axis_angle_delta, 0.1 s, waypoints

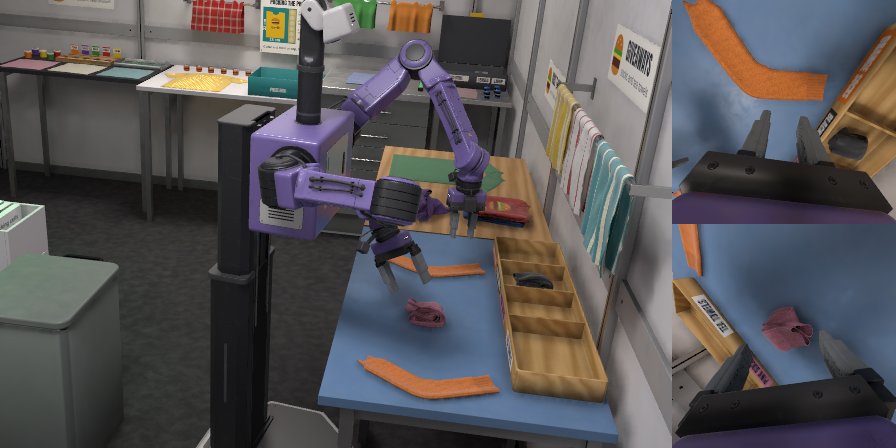R 352 -79 889, 53 -15 -84, -77 32 -54, 94. L 444 196 932, 0 0 -100, 93 37 0, 38. Base. Camera 574 -1768 1709, -22 90 -37, 96 26 6

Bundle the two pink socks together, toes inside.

right position: 0.4 -0.1 0.5; rotation: 0.27 0.43 -0.86 6.0; gripper: 9.4
left position: 0.0 0.0 0.0
base: 0.0 0.0 0.0
